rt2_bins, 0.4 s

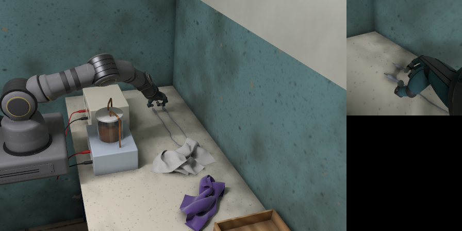R 575 320 41, -11 40 -91, 99 10 -8, 15, tips 14 20 91, 14 59 91, 6 37 62. Base. Camera 178 -1083 836, 28 82 -50, 95 -30 4

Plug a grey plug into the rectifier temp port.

0 128 128 127 128 128 128 207 128 128 128 128 128 128 128 128 128 128 128 128
